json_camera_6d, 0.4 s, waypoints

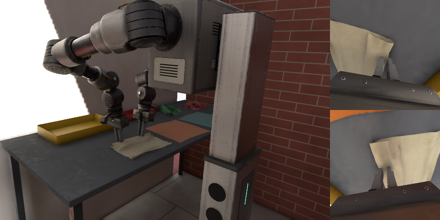R -124 122 1192, -15 98 12, 77 19 -61, 12. L -216 138 1102, 7 93 37, -76 -19 62, 10. Base. Camera 448, 4 -97 -25
{"right": {"position": [-0.124, 0.122, 1.192], "rotation": [0.626, 0.000, 0.780, 0.766, 0.190, -0.614], "gripper": 0.012}, "left": {"position": [-0.216, 0.138, 1.102], "rotation": [-0.641, 0.324, -0.696, -0.764, -0.186, 0.618], "gripper": 0.010}, "base": [0.000, 0.000, 0.000]}

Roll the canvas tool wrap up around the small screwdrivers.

{"right": {"position": [-0.134, 0.120, 1.199], "rotation": [0.625, 0.001, 0.781, 0.766, 0.190, -0.614], "gripper": 0.012}, "left": {"position": [-0.221, 0.139, 1.107], "rotation": [-0.640, 0.324, -0.697, -0.765, -0.185, 0.617], "gripper": 0.010}, "base": [0.000, 0.000, 0.000]}
